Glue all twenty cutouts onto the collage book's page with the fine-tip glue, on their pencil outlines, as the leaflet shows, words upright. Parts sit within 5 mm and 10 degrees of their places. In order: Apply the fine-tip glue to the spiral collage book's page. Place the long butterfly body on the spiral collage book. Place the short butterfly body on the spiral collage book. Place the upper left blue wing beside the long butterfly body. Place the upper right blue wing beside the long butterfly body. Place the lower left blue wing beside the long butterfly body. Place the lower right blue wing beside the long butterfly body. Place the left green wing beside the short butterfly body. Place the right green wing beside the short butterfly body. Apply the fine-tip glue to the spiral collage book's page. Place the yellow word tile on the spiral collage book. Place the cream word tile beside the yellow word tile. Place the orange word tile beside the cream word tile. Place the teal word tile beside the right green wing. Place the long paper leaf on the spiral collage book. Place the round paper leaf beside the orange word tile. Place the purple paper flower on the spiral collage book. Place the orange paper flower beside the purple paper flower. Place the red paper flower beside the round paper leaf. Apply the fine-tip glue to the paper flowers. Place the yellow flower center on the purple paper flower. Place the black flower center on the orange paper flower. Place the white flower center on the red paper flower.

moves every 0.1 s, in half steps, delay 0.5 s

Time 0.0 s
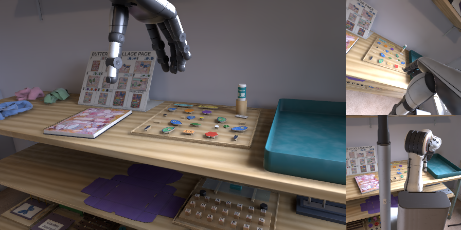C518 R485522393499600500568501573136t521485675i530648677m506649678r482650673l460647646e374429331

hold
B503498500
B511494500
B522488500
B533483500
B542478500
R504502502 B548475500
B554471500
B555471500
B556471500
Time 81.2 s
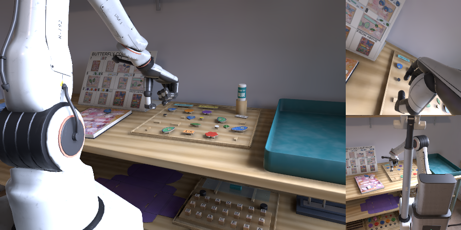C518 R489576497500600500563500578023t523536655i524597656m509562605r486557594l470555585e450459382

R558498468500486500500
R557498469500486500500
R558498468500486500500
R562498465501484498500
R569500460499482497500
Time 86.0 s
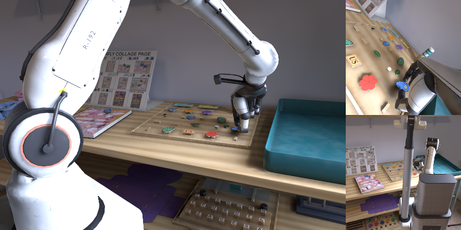C518 R557587460500600500505500600016t524539655i525591657m509562604r486557593l470555584e485469380

R498496499m500500496r500501496l500501497
R498486499m500500496r500501496l500501497
R495472502m500500496r499501496l500501497
R474466511500502500500
R449470523m500501497r499502498l500501498
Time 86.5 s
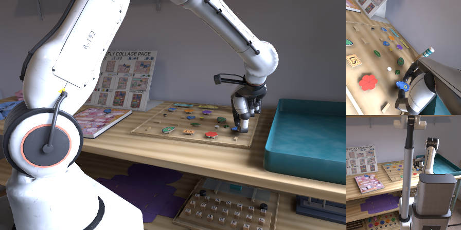C518 R557587460500600500505500600016t524540655i525591657m509562597r486557586l470557578e485469380

R427476536500504500500
R411480543500504500500
R403484546500504500500m500501499r500502499
R405488547500504500500
R401490549502504501500
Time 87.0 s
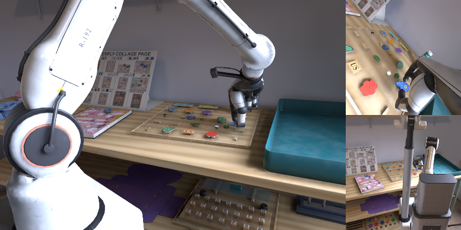C518 R553582462500600500506500600016t524540655i525591657m509562591r486558581l469558573e482467379

R400490547502504501500
R400492547500506500500
R402494547
R401496549502504501500
R403496546502506501500
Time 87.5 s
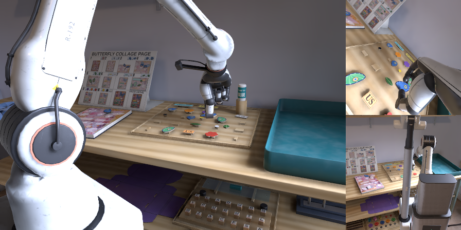C518 R529578474500600500510500599016t524540655i525591657m509564589r486561580l469559572e469461378

R403496546
R403498546502504501500
R403498546502506501500
R402500547
R401500549504504502500
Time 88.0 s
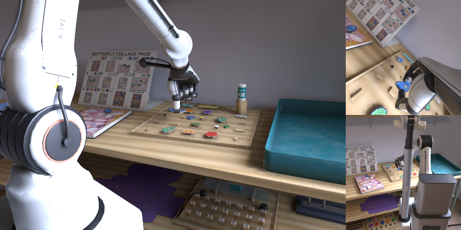C518 R502577488501600499515501599016t524540655i525591657m509564589r486561580l469559572e458458378

R403504546503506504500
R400504547501506503500
R406506545502506501500
R403510546502504501500
R409514542502504501500
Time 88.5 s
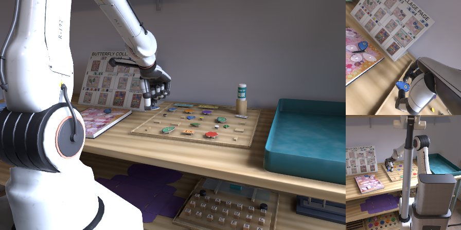C518 R476577501501600499519501598016t524540655i525591657m509564589r486561580l469559572e451459381

R424518536502504501500
R445518527
R471516512
R490514502
hold
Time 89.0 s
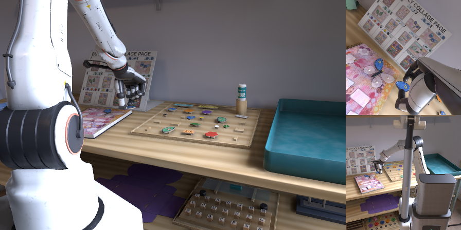C518 R449579514501600499524501597016t524540655i525591657m509564589r486561580l469559572e445462391

hold
hold
hold
hold
hold
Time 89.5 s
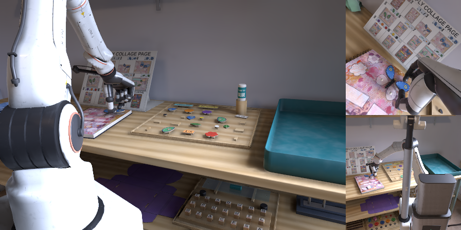C518 R439584519501600500526500597016t524540655i525591657m509564589r486561580l469559572e441465398

hold
R502498496
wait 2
R501498498
hold
R501500498500502500500
R498504499500506500500
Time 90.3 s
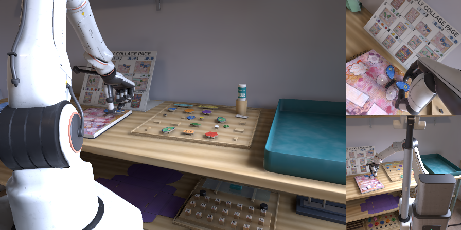C518 R439584519500600500526500597016t524540655i525591657m509564589r486561580l469559572e441465398

R498508499502506501500
R498508499
R499506497500500500500
R499504497
R501504498
R501498498t501505498l500501500
hold
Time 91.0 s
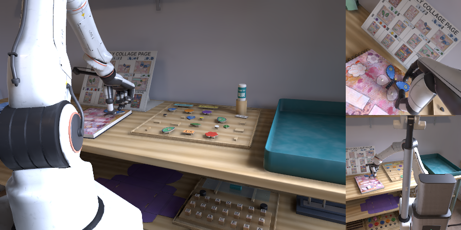C518 R439586519500600500529500596016t524540655i525591657m509564589r486561580l469559572e441466399

hold
hold
hold
hold
Rt500504498i500497499
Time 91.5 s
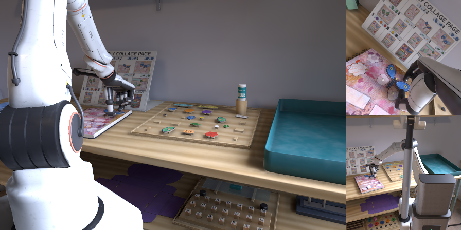C518 R439587519500600500529500596016t524540655i525591656m509564589r486561580l469559572e440466399

Rt500501500i500499500
Rt500499500i500501500
Rt500498500i500502500
Rt500497500i500503500
Rt500499500m500499506r500497504l501497503
Rm500499508r500495505l500498504
Rt500501500m500501510r500498509l501497508
Ri499501500m500500509r500499505l501499505
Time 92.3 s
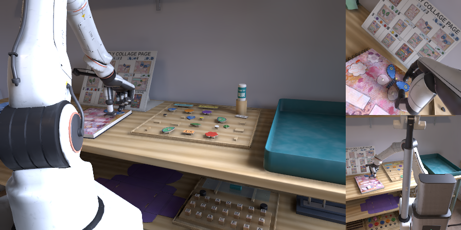C518 R439587519500600500529500596017t525539655i525591657m509564589r486561580l468560572e441466399

Rm500499508r500500504
Rr500500503l501500502
Rr500501505l500500502
Rm500500501r500500503l500500502
R501494498m500500501r500500503l500500502
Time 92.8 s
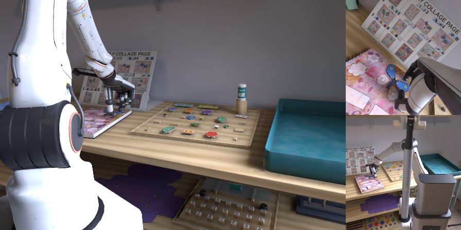C518 R439587519500600500529500596019t525538655i525594657m509563597r486557585l469557577e441466399

R502476496l501500502
R505456498500498500500t499498500i500502500l501500502
R522436501500490500500l501499502
R539428503500482500500
R549436506500476500500
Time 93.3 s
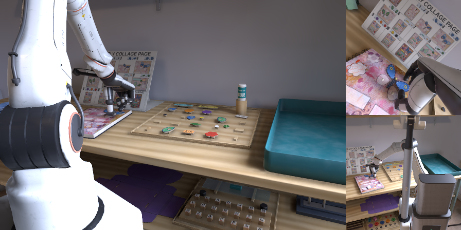C518 R439587519500600500529500596019t525538655i524595657m509562604r486558592l469556582e441466399

R552458505499474502500
R552470505499476502500
R556474505500474500500
R556478505500472500500
R558484506500472500500
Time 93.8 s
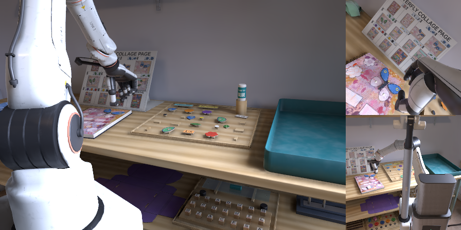C518 R443574520500600500522500598021t524537655i524597657m509562605r486557594l470555585e443463394

R564486507500470500500
R573490507502466501500
R578496507501464503500
R579500508499462502500
R579508508500462500500
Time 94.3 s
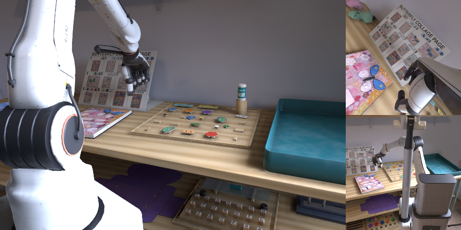C518 R458566522500600499496501600022t524536655i524597657m509562605r486557594l470555585e450463394

R576514507500464500500
R574524506500464500500
R571534506500466500500
R558544506500472500500
R539546503500482500500
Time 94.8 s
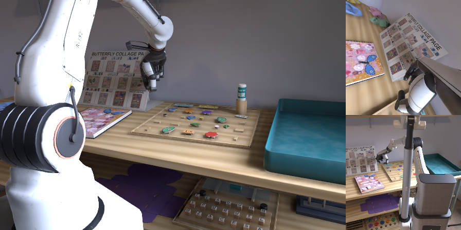C518 R477564525500600500464500593022t524536655i524597657m509562605r486557594l470555585e460470402

R519534499500492500500
R508520498500498500500
hold
hold
hold
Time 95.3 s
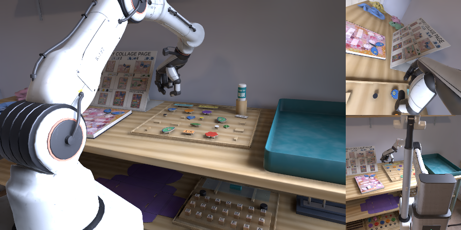C518 R496572527500600500436500577022t524536655i524597657m509562605r486557594l470555585e475485415

hold
R499500497
R497506494
R493516492
R493526492501498498500
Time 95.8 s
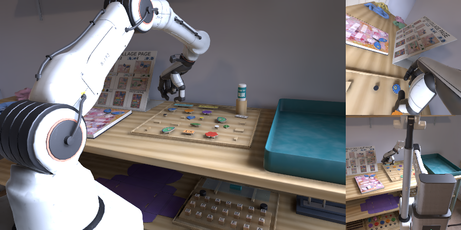C518 R498577528500600500433500574022t524536655i524597657m509562605r486557594l470555585e477489417

R495530493
R498528495500500500500
R500524496
R501516498
R501508498
hold
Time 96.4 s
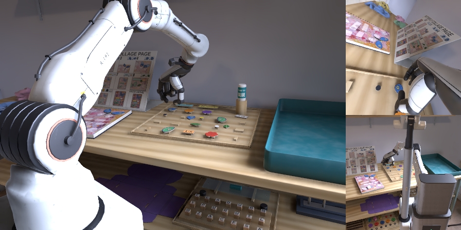C518 R497581527500600500433500574022t524536655i524597657m509562605r486557594l470555585e477489417

hold
Rt500504500i500497500
Rt501507500i501494500
Rt501506500
Ri501494500
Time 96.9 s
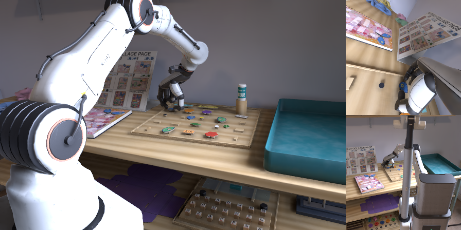C518 R497587526500600500433500574022t524536655i524597657m509562605r486557594l470555585e477490418

Rt500497499i500499499
Rt500499498i500497498m500500498r500500498l500500498
Rt500502498i500496498m500499495r500500496l501500496
Rt500504499i500495499r500500496
Ri501495499m500500495r500500496l501501496
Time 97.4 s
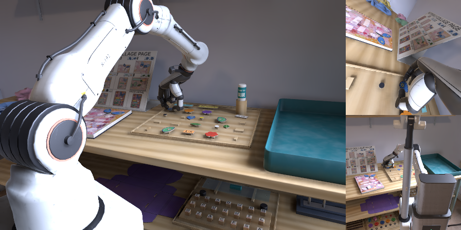C518 R497587526500600500433500574014t524541655i525593657m509562605r486557594l470555585e477490418

Rt500505499m500500495r500500496l501501496
Ri501495498r500500496
R499496497m500500496r500501496l500501497
R499484497m500500496r500501496l500501497
R496470495
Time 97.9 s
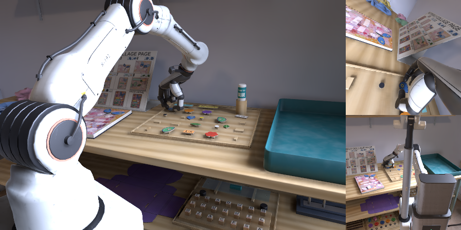C518 R497587526500600500433500574015t524540654i524590657m509561601r486557590l470555581e477490418

R479464484500502500500m500501496r499501496l500501497
R454466471500506500500
R429470460500508500500
R414476454500508500500m500502498r500502498l500501499
R408484455500508500500
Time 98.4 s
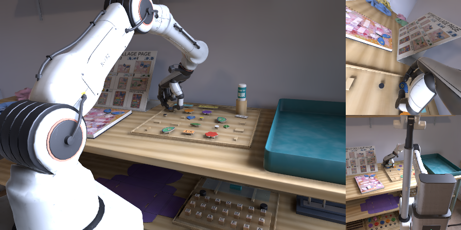C518 R497585526500600500433500574015t524539655i525590657m509561594r486558584l470557576e477490418

R401486461500510500500
R397488468497510501500r499502499
R395492476499510502500
R392496485500512500500
R390498493500512500500
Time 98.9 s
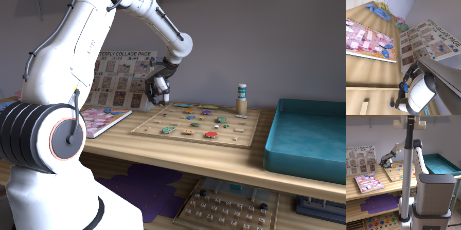C518 R480578517500600500438500578016t524539655i525590657m509563590r486559580l469559573e468476408

R391500505499512502500
R394504516501512503500
R400510526502510501500
R403516532502510501500
R424520532502508501500
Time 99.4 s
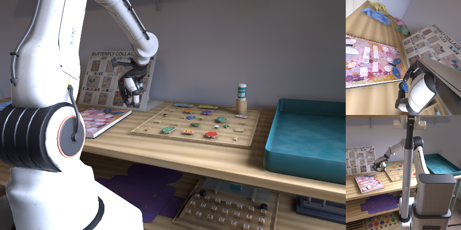C518 R451577511501600500447501585016t524539655i525590657m509564589r485561579l469559573e454465397

R450522526502506501500
R475520514
R491516504
hold
hold
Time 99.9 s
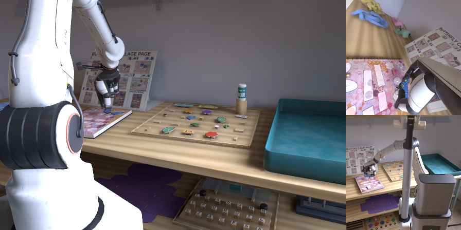C518 R424580518500600499456501590016t524539655i525590657m509564589r485561579l469559573e444466399

hold
hold
R501500498
R501504498502500501500
R501506498503498499500
